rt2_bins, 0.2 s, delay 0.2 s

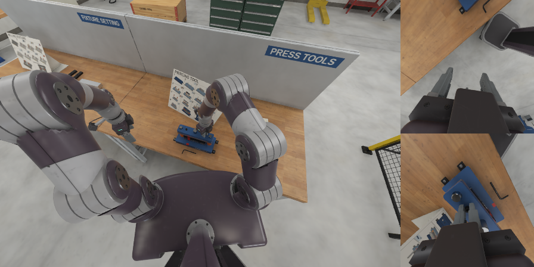R 425 -69 140, 1 -1 -100, -62 79 -1, 12. L 359 297 313, 1 0 -100, -96 -28 -1, 66. Base. Camera 9 -5 867, 50 -4 -86, -9 -100 0

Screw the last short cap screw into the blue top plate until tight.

0 128 128 128 127 128 128 183 128 128 128 128 128 128 76 128 128 128
